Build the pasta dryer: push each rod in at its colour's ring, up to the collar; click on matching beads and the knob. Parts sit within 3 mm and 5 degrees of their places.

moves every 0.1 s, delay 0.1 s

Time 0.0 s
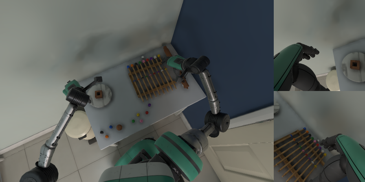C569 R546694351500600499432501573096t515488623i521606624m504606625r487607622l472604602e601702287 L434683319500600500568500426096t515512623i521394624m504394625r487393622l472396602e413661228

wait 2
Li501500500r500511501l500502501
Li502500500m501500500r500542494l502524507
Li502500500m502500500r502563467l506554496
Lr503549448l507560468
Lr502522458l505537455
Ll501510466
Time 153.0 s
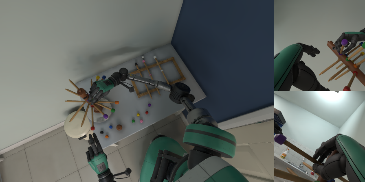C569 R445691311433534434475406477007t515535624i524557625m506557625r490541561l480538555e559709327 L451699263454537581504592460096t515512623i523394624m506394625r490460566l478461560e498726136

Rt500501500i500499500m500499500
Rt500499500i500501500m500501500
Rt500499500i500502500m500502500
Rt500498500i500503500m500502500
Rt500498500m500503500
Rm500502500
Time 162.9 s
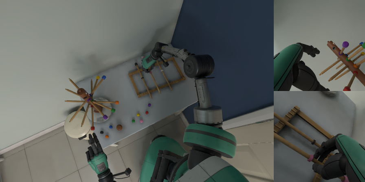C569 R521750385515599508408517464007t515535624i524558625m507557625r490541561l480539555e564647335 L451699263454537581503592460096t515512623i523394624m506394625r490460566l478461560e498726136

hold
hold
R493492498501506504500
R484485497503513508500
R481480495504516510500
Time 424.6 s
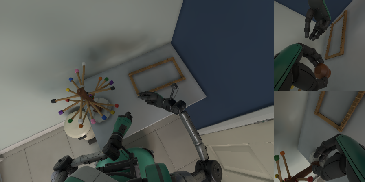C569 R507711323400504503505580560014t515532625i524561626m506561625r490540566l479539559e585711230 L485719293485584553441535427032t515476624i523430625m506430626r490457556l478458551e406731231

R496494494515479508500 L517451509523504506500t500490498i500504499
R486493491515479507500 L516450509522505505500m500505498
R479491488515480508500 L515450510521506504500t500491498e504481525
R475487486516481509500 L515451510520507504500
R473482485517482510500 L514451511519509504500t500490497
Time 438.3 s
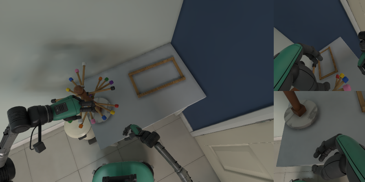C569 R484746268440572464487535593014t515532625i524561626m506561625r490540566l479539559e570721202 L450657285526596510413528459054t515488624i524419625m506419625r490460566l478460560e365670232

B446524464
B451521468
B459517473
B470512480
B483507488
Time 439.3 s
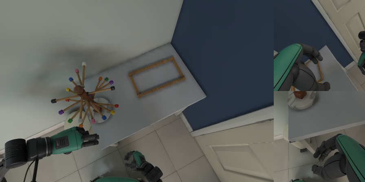C569 R486746237436572472500536593014t515532625i524561626m506561625r490540566l479539559e561721155 L455658259527596507409528471054t515488624i524419625m506419625r490460566l478460560e363670215

hold
hold
hold
hold
hold
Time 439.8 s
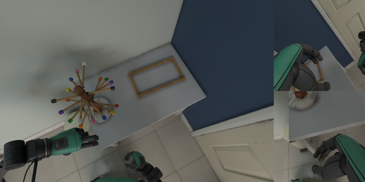C569 R486746237436572473500535594014t515532625i524561626m506561625r490540566l479539559e561721155 L454657258527596507409528471054t515488624i524419625m506419625r490460566l478460560e363670215

L494505501501491494500t500499500i500501500m500501500
L489511503501482487500t500493500i500507500m500507500
L483513505502479484500t500492500i500508500m500508500
L480512507502479483500t501488499m500505499r500500499l500500499
L477511510503480483500t500499500i500502500m500502500r499500500l500501500
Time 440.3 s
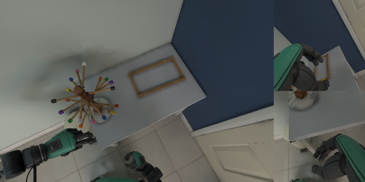C569 R486746237436572473500535594014t515532625i524561626m506561625r490540566l479539559e561721155 L450661260541590517425544451041t515481624i524426625m506426625r490460566l478460560e353676207

L474510512503481482500t500497500i500504500m500504500
L470510515504482481500t500491498i499506499m500505499r500500499l501500500
L466511517504483480500t502472492i498515497m499513496r500500497l501499498
L462512519504485479500t500501500i500501500m500501500r501500500l501500500
L460513521505487479500t499509503i501496501r500500501l500500501
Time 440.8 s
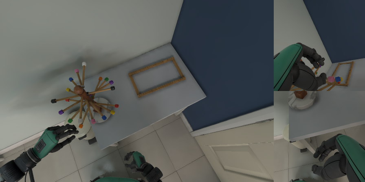C569 R486746237436572473500535594014t515532625i524561626m506561625r490540566l479539559e561721155 L435666269560570539464567435010t516462620i522437624m506436623r490460564l479460558e338681187

L462514521505489479500e489501471
L466516520504492480500e497515481
L468520520504495479500e506538487
L463526523504496476500
L461534524503496474500
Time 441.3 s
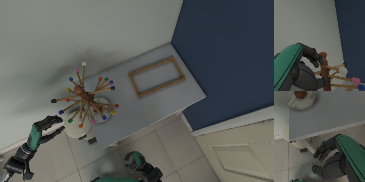C569 R486745237436572473500535594014t515532625i524561626m506561625r490540566l479539559e561721155 L416674281574540554503578438030t515476625i524431625m506431625r490460566l479461560e333687173

L463538523502498473500
L470539522502500475500e524540503
L480537521502501477500e524532510
L493528518501501484500e522523513
L506513513501501492500e516514513
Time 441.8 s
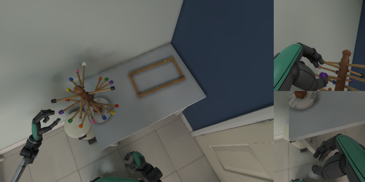C569 R486746237436572473500535594014t515532625i524561626m506561625r490540566l479539559e561721155 L401692292583503555537571440030t515476625i524431625m506431625r490460566l479461560e344710172

L513502509
L513500508
L509499506
hold
hold
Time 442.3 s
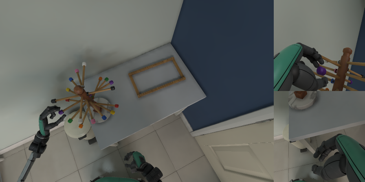C569 R486746237436572473500535594014t515532625i524561626m506561625r490540566l479539559e561721155 L406694297584499554539570440030t515476625i524431625m506431625r490460566l479461560e350715178

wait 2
L500499500
Lt500495499i500502500m500502500
Lt500493499i500505500m500504500
Lt500494500m500504500
Li500505500m500504500
Lt500501500i500501500m500502500
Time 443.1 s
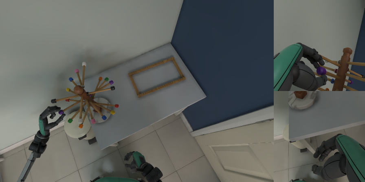C569 R486746237436572473500535594014t515532625i524561626m506561625r490540566l479539559e561721155 L406693297584499554539570440021t515470624i524435625m506434625r490460566l479461560e350715178

Lt501491498i499505499m500505499r500500499l500500499
Lt500499500i500502500m500501500r500499500l501500500
Lt500494498i500503499m500502499
Lt501487496i499506498m500506498r500500497l500500498
Lt502483494i499508498m500508497r500500497l500500497
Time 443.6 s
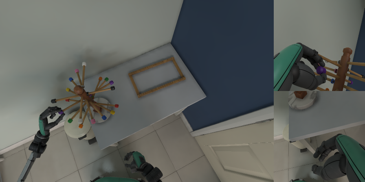C569 R486746237436572473500535594014t515532625i524561626m506561625r490540566l479539559e561721155 L406693297584499555539570440014t515467624i524439625m506437625r490459566l479461559e350715178

Lt501486495i499507498r500500497
Lm499508497r500500497l501499498
Lt501489497i499506498m499507498l501499498
Lt501491497i499505498m500506498r500500497l501499498
Lt500492498i499504499m500505498r500500497l500500498
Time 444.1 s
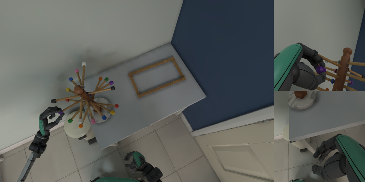C569 R486746237436572473500535594014t515532625i524561626m506561625r490540566l479539559e561721155 L406693297584499555540570440011t516465623i524440625m506438625r490460561l479460555e350715178

L498500498t500494498i499503499m500503499l500500498
L496500497t500495499i499502500m500502499r500499497l500500498
Lt500496499i500501500l500499498
Lt500497499m500502499r499499499l500499499
Lt500498500m500501500r499499501
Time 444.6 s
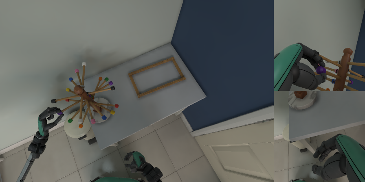C569 R486746237436572473500535594014t515532625i524561626m506561625r490540566l479539559e561721155 L405693296584499555540570440012t515466624i523440625m506438625r490459558l479459552e350714177

Lt500499500i499500500r500499502l500501502
Lr500500503
L500499499t500499500m500501500l501501503
Lr500501503
L501500499t499500500l501500502
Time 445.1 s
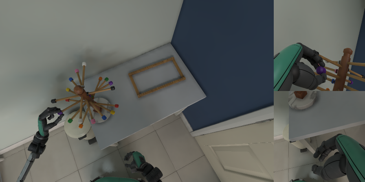C569 R486746237436572473500535594014t515532625i524561626m506561625r490540566l479539559e561721155 L405693296584499555540570440014t515467624i523439625m506438625r490459560l478460554e350714177

Li501500500m500500499r500500502l500500502
Lr500500502
Li500499500l500501502
hold
hold
Li500501500l500499499
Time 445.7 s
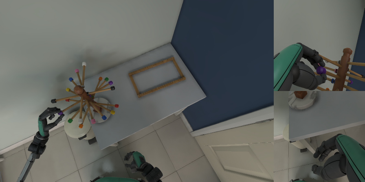C569 R486746237436572473500535594014t515532625i524561626m506561625r490540566l479539559e561721155 L405693296584499555539570440015t514468624i523438625m506437625r490459564l479461558e350715177

Lt500501500i501500500m500499500
Lt500502500i501499500m500498500
Lt500503500i500498500m500497500
Lt500506500i500494500m500495500l500500501
Lt500506500i500494500r500500501
Lm500498501r500500502
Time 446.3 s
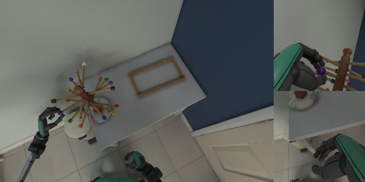C569 R486746237436572473500535594014t515532625i524561626m506561625r490540566l479539559e561721155 L405693296584499555540570440022t514471624i524436625m506434625r490459564l478460557e350715177

Lt501502500l501500501
Lr500501501
hold
Ll500501501
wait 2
L493499496t500501500i499499500m500499500
L487501489500499500500
